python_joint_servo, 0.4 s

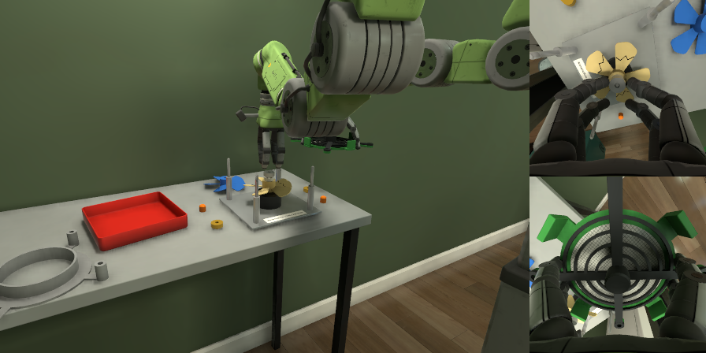R joints 3 -2 77 24 137 123 -87, 556 -225 969, 0 0 -100, -76 -65 0, 126, tips 18 -81 142, 18 81 142, -18 82 142, -18 -82 142. L joints -22 12 36 62 56 -143 -127, 532 20 954, 0 0 -100, 91 -41 0, 24, tips 19 21 146, 18 -20 147, -18 -20 147, -18 20 146. Torso joints 798. Base. Camera -171 515 1205, 78 -53 -32, -56 -83 2
right.servo_j([0.058, -0.034, 1.348, 0.421, 2.397, 2.149, -1.513])
right.gripper.move(0.126)
right.move_thumb(0.018, -0.081, 0.142)
right.move_index(0.018, 0.081, 0.142)
right.move_middle(-0.018, 0.082, 0.142)
right.move_ring(-0.018, -0.082, 0.142)
left.servo_j([-0.379, 0.207, 0.631, 1.089, 0.973, -2.492, -2.210])
left.gripper.move(0.024)
left.move_thumb(0.019, 0.021, 0.146)
left.move_index(0.018, -0.020, 0.147)
left.move_middle(-0.018, -0.020, 0.147)
left.move_ring(-0.018, 0.020, 0.146)
torso.move(0.798)
base.move(0.000, 0.000, 0.000)

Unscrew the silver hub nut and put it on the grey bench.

right.servo_j([0.058, -0.033, 1.348, 0.420, 2.397, 2.151, -1.513])
right.move_thumb(0.017, -0.062, 0.149)
right.move_index(0.019, 0.056, 0.150)
right.move_middle(-0.017, 0.058, 0.150)
right.move_ring(-0.017, -0.058, 0.149)
left.servo_j([-0.376, 0.215, 0.581, 1.101, 0.927, -2.429, -2.259])
left.gripper.move(0.025)
left.move_thumb(0.019, 0.020, 0.146)
left.move_ring(-0.018, 0.020, 0.147)
